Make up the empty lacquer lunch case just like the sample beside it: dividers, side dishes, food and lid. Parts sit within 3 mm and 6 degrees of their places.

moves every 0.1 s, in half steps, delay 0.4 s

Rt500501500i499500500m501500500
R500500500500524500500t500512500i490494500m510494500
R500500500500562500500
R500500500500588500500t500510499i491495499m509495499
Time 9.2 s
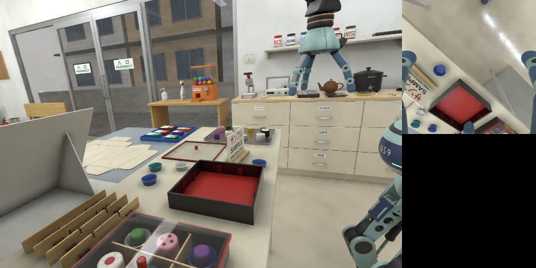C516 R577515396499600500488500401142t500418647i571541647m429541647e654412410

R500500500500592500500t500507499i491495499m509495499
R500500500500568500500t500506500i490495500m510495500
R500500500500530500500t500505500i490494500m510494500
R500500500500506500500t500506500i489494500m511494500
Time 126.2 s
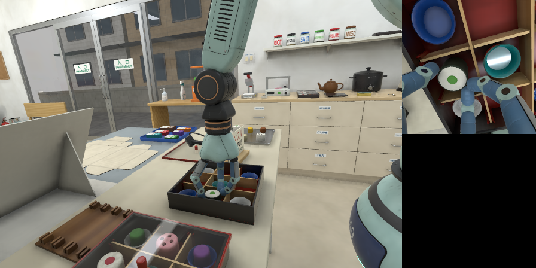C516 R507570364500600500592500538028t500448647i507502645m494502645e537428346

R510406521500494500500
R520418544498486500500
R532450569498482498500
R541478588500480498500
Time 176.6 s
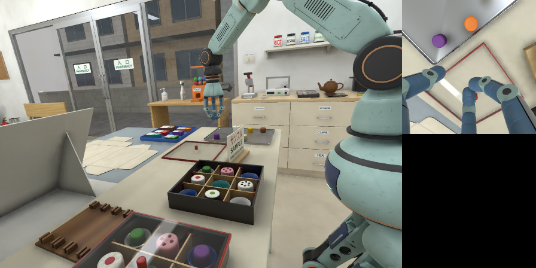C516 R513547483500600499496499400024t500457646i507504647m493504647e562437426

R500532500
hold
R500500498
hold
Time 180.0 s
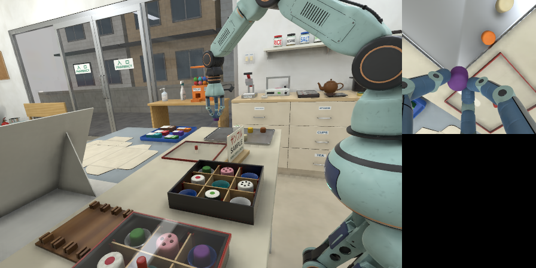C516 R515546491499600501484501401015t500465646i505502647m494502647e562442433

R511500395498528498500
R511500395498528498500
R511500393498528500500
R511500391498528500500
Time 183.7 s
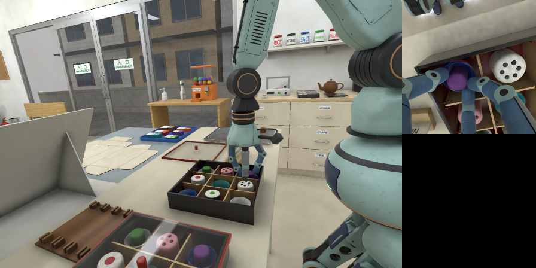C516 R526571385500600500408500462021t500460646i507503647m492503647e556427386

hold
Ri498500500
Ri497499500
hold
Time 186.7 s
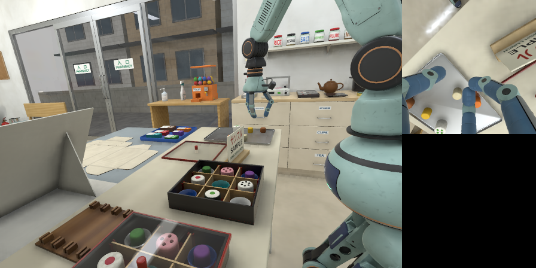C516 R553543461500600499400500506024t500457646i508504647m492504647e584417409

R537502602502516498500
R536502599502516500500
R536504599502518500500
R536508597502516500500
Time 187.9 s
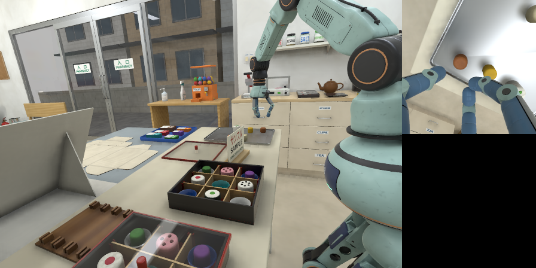C516 R573558515500600499407501537024t500457646i508504647m492504647e587441447

R500518500
R500536500
R500542500
R500540500
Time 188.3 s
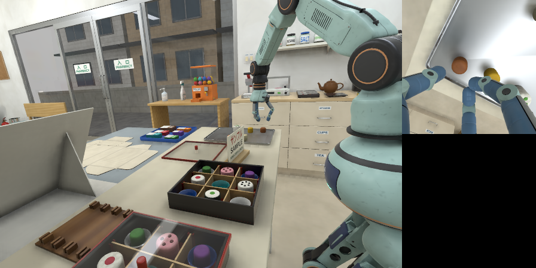C516 R573561515500600500407500537024t500457646i508504647m492504647e586444449

R500532498
R500524498
R500510500
hold
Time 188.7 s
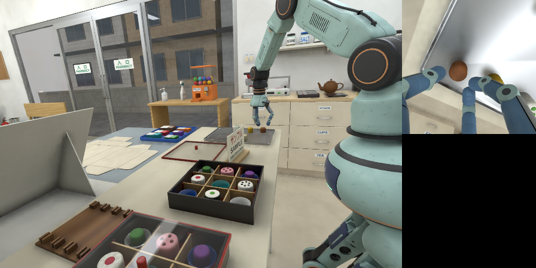C516 R573568515500600500407500537024t500457646i508504647m492504647e586447451

hold
R500502500t500504501i496498500m504498500
hold
Rt500504500
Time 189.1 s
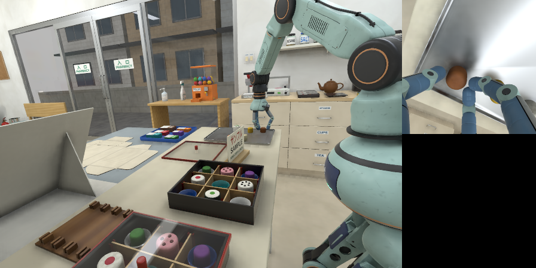C516 R573572515500600500407500537024t500457646i508504647m492504647e585450453

Rt500506500
hold
Rt500502500
Rt500503499i492497496m507496496
R500496500t500506498i488494493m511494493
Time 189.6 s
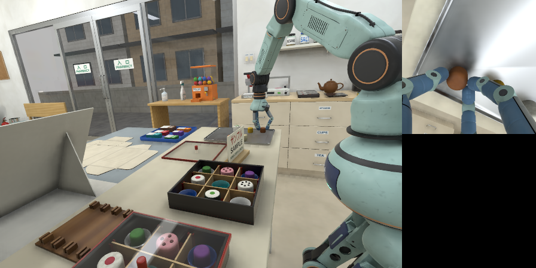C516 R573573515500600500407500537019t500462647i507502648m493503648e585450453

R500482500t500509497i485493491m514492491
R500464498
R500436498i486493491m515493491
R500410500t500509498
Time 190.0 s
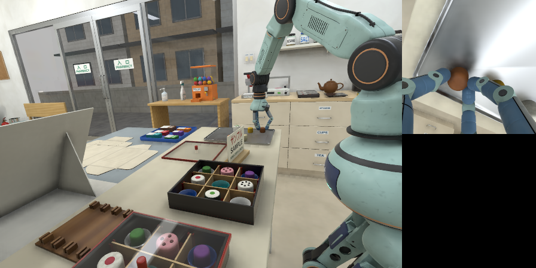C516 R573572515500600500407500537017t500464647i506502648m494503648e585450453

R497398494500502500500
R491400483500504500500
R476422454498510500500
R460452426498514500500
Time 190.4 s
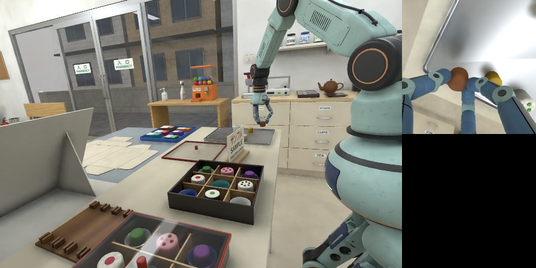C516 R573562515500600500407500537015t500465646i505501647m494502647e586445450

R454478408498516500500
R452494402500516500500
R450500403500516500500
R450500401498516500500
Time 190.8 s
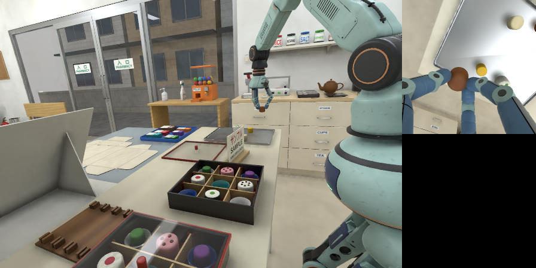C516 R569543508500600500409500542015t500465646i505501647m494502647e587433439

R450500401498516500500
R450500401498516500500
R450500401498516500500
R448500401498516500500
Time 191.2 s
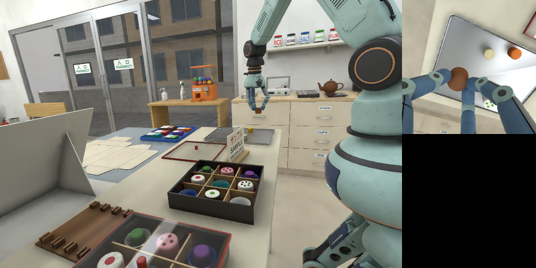C516 R559541486500600501415500553015t500465646i505501647m494502647e584424425

R450500401498516502500
R452502404498516502500
R450500401498516500500
R450500403500516500500
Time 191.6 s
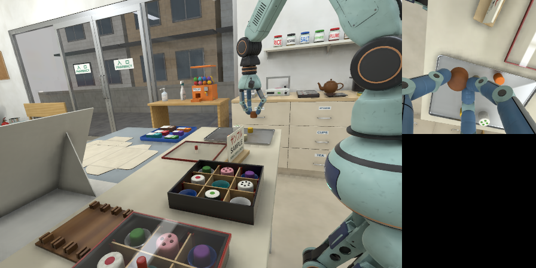C516 R548541464501600501423500563015t500465646i505501647m494502647e582419413

R450500403500516502500
R448500401498516502500
R448500401498516500500
R450502403498516500500
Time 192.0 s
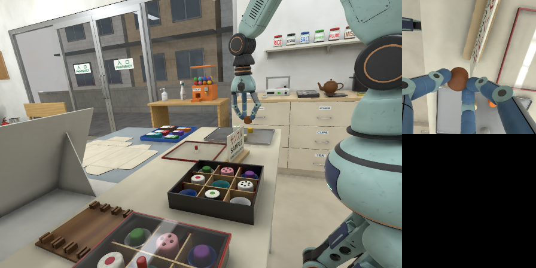C516 R537541443501600501431500572015t500465646i505501647m494502647e581416403

R448500401498516502500
R448500399498516502500
R450500403498516500500
R448502403498516500500
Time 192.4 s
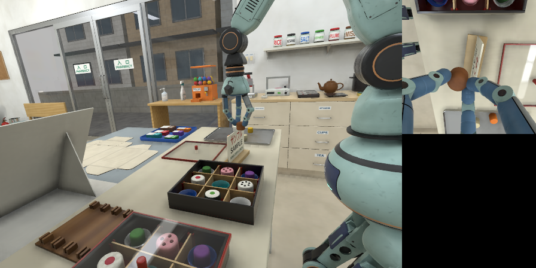C516 R526541421501600501440499580015t500465646i505501647m494502647e580415395

R446504401498516502500
R452514408498516502500
R466548433498514500500
R479580462498510500500
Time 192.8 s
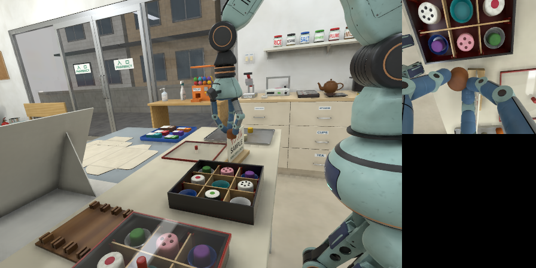C516 R515541399501600501451499587015t500465646i505501647m494502647e575416390

R489582485
R496562498
R500536500
R500512500500500502500
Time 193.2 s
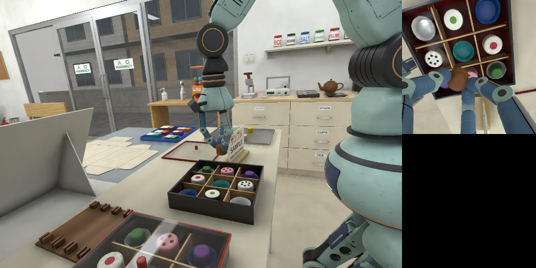C516 R507548382501600501461500592015t500465646i505501647m494502647e566420384

hold
hold
R498518500
R498536500
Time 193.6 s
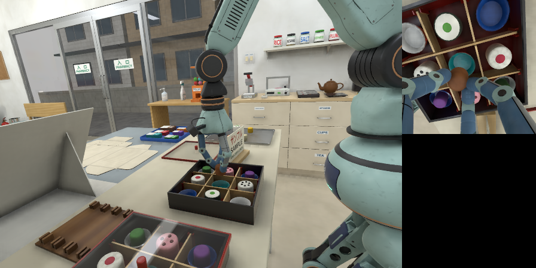C516 R506560381501600500462500592015t500465646i505501647m494502647e556426384

R498542502
R498540502
R500532500
R500520500
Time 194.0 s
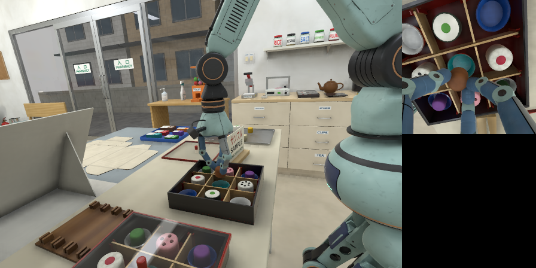C516 R506562381500600500462500592015t500465646i505501647m494502647e555427384

R500508500
R500504500
hold
hold
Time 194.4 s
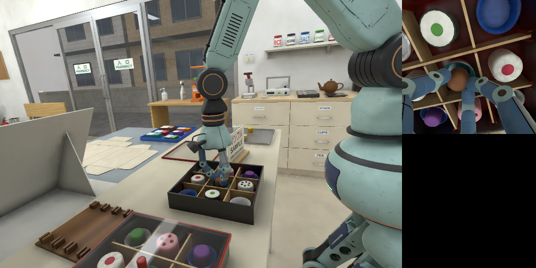C516 R505570381500600500462500592015t500465646i505501647m494502647e549432384

Rt500493500i502503500m498502500
hold
Rt500493500
Rt500494500i501502500m501501499
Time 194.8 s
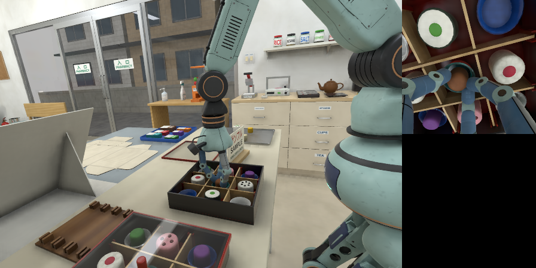C516 R505571381500600500462500592015t500465646i505501647m494502647e548433384

R500500500t500498500i501503500
Ri501504500
Rt500502500i501505500
hold
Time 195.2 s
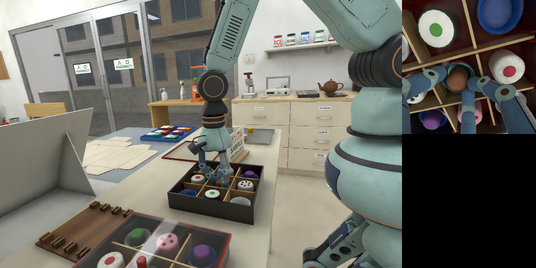C516 R506571381500600500462500592023t500458647i507503647m492503647e548433384

hold
R500476500i500502501
R500448500i499500501
R500422500i499498500
R501408506
R506408525t500499500i500498500
R510422549
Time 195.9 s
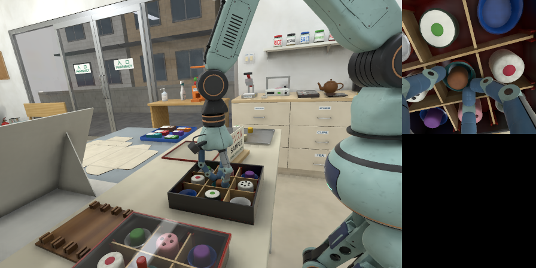C516 R505569381500600500462500592025t500457647i507507646m493504647e550431384

R514452575
R518484594
R521498602
R521500602
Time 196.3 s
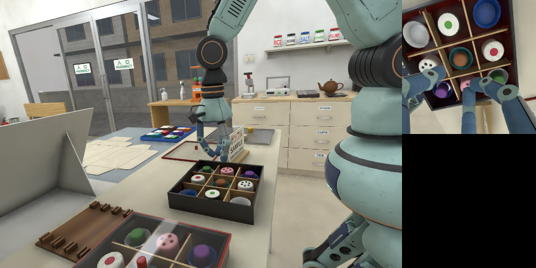C516 R506550384499600500462500592024t500457647i507505647m493504647e563422385

R523500602
R521502602
R521502602
R521502604
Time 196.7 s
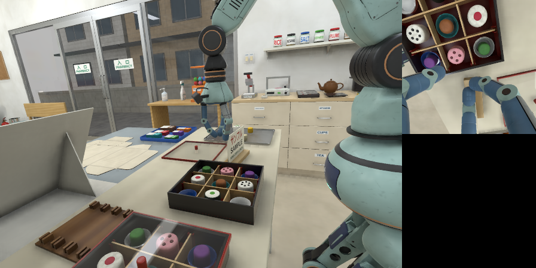C516 R510544403500600500462500592024t500457646i508504647m493504647e570419391

R521500604
R521500604500500500500
R521502602
R521502600
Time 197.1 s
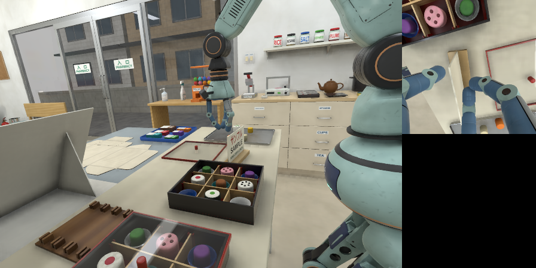C516 R515544425500600500462500592024t500457646i508504647m493504647e570420399

R521500602
R521500602
R521502602502498500500
R521502600
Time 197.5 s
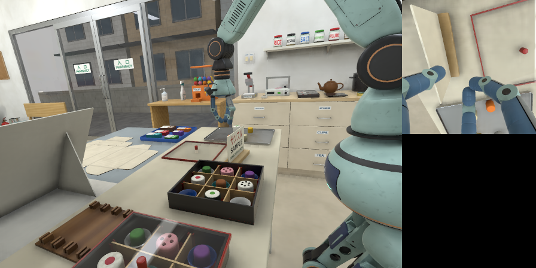C516 R519544448500600499462501592024t500457646i508504647m493504647e570423408

R521504602
R520514598
R514548567
R507578537
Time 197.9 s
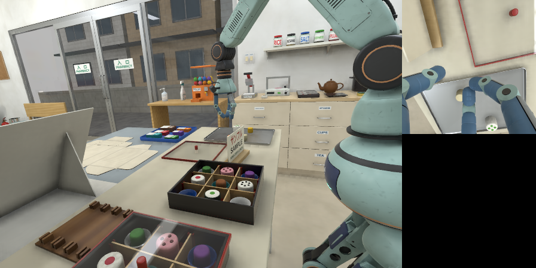C516 R524544471500600499461501592024t500457646i508504647m493504647e569428419

R501576514
R500558502
R500530498
R500510498
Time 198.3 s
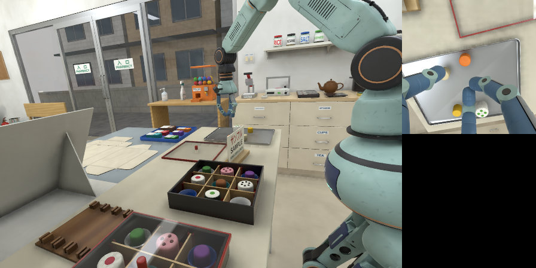C516 R528548490500600499461501592024t500457646i508504647m493504647e568436431

hold
hold
R500516500
R498534500
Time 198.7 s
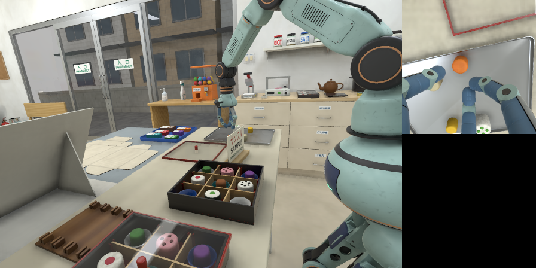C516 R529561492500600500461500592024t500457646i508504647m493504647e565443437

R498542500
R500540500
R500532500
R500522500
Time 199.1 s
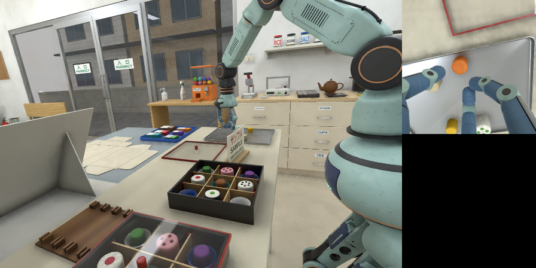C516 R529562492500600500461500592024t500457646i508504647m493504647e565444437

R500512500
hold
hold
hold
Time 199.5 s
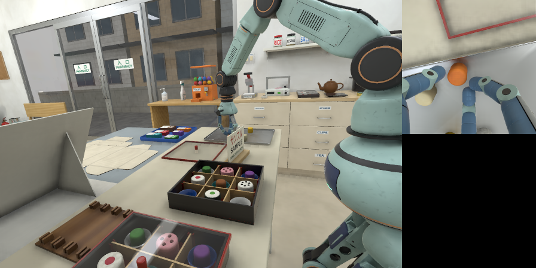C516 R529571492500600500461500592024t500457646i508504647m493504647e563448440

Rt500505500i496498499m504498500
hold
Rt500505500
Rt500505500
Rt500505500
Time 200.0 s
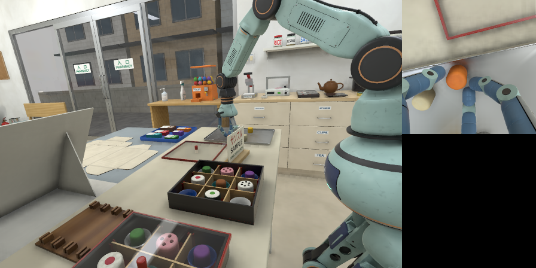C516 R528572492500600500461500592024t500457646i508504647m493504647e563449440

Rt500502500
Rt500502499i493497496m507497496
R500498500t500506498i489495493m511494493
R500482500t500509497i486493491m514493491
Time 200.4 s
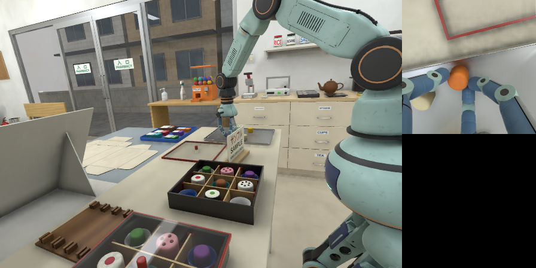C516 R529572492500600500461500592018t500463647i507503648m494503648e563449440

R500464500t500508498
R500438500
R500414500
R499400494
R497400484
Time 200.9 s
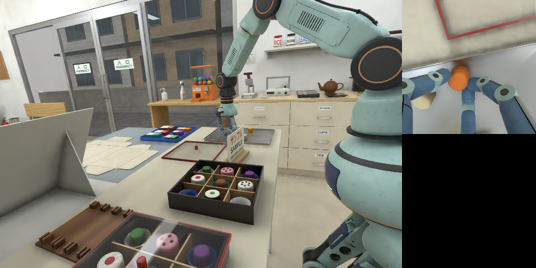C516 R528571492500600500461500592016t500465646i506502647m495502647e563448440

R494420451
R491448419
R490476401
R489494397
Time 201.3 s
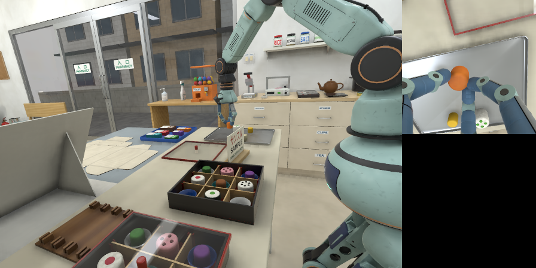C516 R528554492500600500461500592016t500465646i506502647m495502647e567439434

R489500395
R489500391
R489500391
R487500391
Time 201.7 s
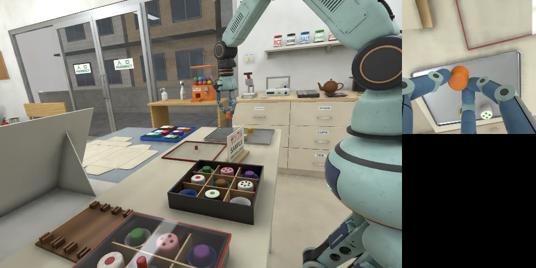C516 R527541476500600501461499592016t500465646i506502647m495502647e571428421

R487500391
R489500395
R489500395498502500500
R489500395
